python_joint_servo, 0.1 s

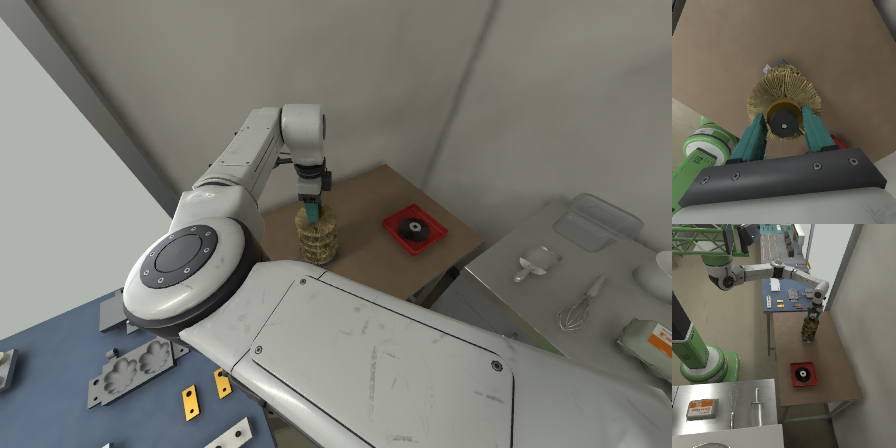R joints -39 79 89 74 -80 -87 91, 891 -9 219, 0 0 -100, 81 -58 0, 50. Torso joints 581. Base. Head -31 50. Camera 508 155 648, 55 -33 -77, -52 -86 0
arm.servo_j([-0.683, 1.385, 1.561, 1.286, -1.391, -1.526, 1.588])
arm.gripper.move(0.050)
torso.move(0.581)
base.move(0.000, 0.000, 0.000)
head.move(-0.541, 0.872)

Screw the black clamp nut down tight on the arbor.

arm.servo_j([-0.688, 1.398, 1.547, 1.297, -1.401, -1.544, 1.584])
